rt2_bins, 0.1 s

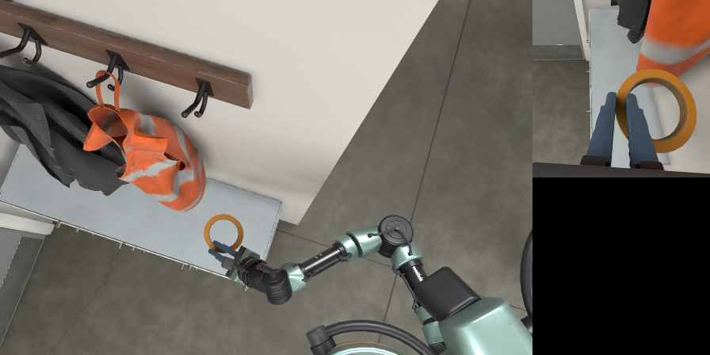R 514 353 423, 63 40 -67, 57 -82 4, 12. Camera 397 261 1689, 17 -9 -98, -45 -89 0

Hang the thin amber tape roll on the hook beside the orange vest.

0 128 128 135 128 128 128 255
